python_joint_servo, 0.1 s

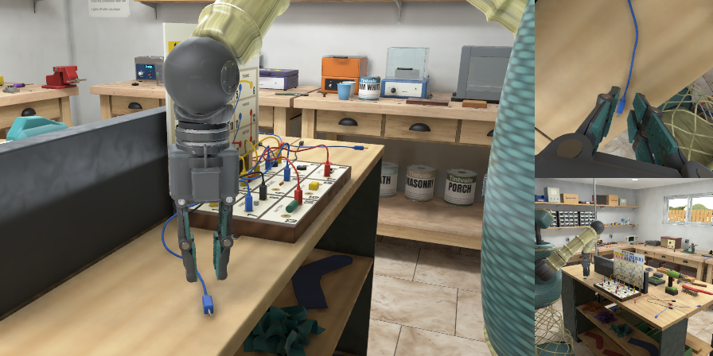R joints 127 -5 62 112 -60 -52 139, 472 247 938, -1 0 -100, -67 -75 0, 24. Torso joints 604. Base. Camera 52 684 1219, 57 -77 -27, -80 -60 2
arm.servo_j([2.217, -0.086, 1.089, 1.962, -1.040, -0.907, 2.424])
arm.gripper.move(0.024)
torso.move(0.604)
base.move(0.000, 0.000, 0.000)

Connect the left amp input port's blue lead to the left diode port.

arm.servo_j([2.215, -0.088, 1.086, 1.962, -1.043, -0.904, 2.424])
